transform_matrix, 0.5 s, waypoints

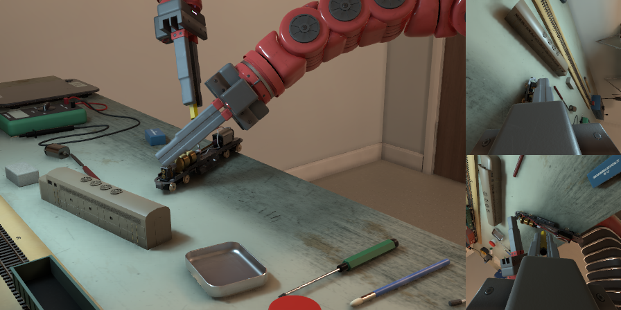R 562 -269 946, 20 47 -86, -80 -43 -42, 10. L 655 -185 899, 79 -22 -57, 43 -45 78, 0. Camera 991 447 1140, -54 -78 -32, -82 58 -3
right matrix: 0.568 -0.798 0.201 0.562 -0.772 -0.432 0.467 -0.269 -0.286 -0.420 -0.861 0.946; gripper: 0.010
left matrix: 0.429 0.434 0.792 0.655 0.866 -0.449 -0.223 -0.185 0.259 0.781 -0.568 0.899; gripper: 0.000

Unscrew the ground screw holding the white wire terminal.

right matrix: 0.543 -0.830 0.128 0.568 -0.779 -0.440 0.447 -0.268 -0.315 -0.343 -0.885 0.948; gripper: 0.001
left matrix: 0.432 0.440 0.787 0.654 0.867 -0.444 -0.228 -0.185 0.249 0.781 -0.573 0.897
